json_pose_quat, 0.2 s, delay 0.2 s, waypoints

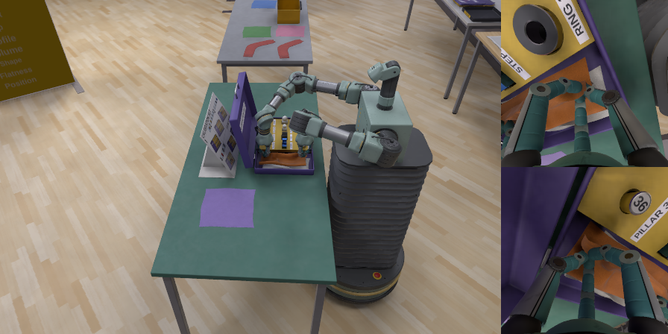R 560 -146 36, 0 0 -100, -100 1 0, 0, tips 0 0 146, 14 7 139, 1 9 147. L 350 -145 39, 0 0 -100, -100 1 0, 0, tips 0 0 146, 13 -5 139, -1 -9 147. Base. Camera 478 1462 1354, 8 -75 -66, -100 -7 -4
{"right": {"position": [0.560, -0.146, 0.036], "rotation": [0.002, -0.705, 0.709, -0.001], "gripper": 0.000, "thumb": [0.000, 0.000, 0.146], "index": [0.014, 0.007, 0.139], "middle": [0.001, 0.009, 0.147]}, "left": {"position": [0.350, -0.145, 0.039], "rotation": [0.000, -0.704, 0.710, 0.000], "gripper": 0.000, "thumb": [0.000, 0.000, 0.146], "index": [0.013, -0.005, 0.139], "middle": [-0.001, -0.009, 0.147]}, "base": [0.000, 0.000, 0.000]}

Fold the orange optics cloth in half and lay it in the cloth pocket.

{"right": {"position": [0.558, -0.158, 0.034], "rotation": [-0.002, -0.708, 0.706, 0.000], "gripper": 0.028, "thumb": [0.000, 0.028, 0.124], "index": [-0.001, -0.001, 0.131], "middle": [0.034, -0.019, 0.111]}, "left": {"position": [0.348, -0.157, 0.037], "rotation": [0.000, -0.708, 0.706, -0.002], "gripper": 0.028, "thumb": [0.000, -0.029, 0.124], "index": [-0.001, 0.000, 0.132], "middle": [0.032, 0.018, 0.112]}}
